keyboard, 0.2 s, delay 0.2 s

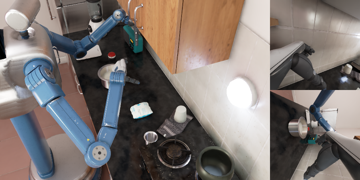R -64 1161 1351, 58 64 51, -57 -13 81, 136, tips 21 -16 175, 30 149 177, 6 149 178, -18 150 173, -40 147 146. L 60 1095 1647, 33 66 -67, -95 22 -24, 136, tips 21 15 175, 30 -148 177, 6 -149 178, -18 -150 173, -40 -147 146. Camera 1406, -2 70 72, 100 3 0

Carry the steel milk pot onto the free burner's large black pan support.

R> a4 f5 w3 i2 q1 l1 x19 thumb 0 8 0 index 0 -6 0 middle 0 -7 0 ring 0 -7 0 little 0 -3 2 L> a13 f5 w3 i5 l3 x19 thumb 0 -7 0 index 0 6 0 middle 0 7 0 ring 0 7 0 little 0 3 2
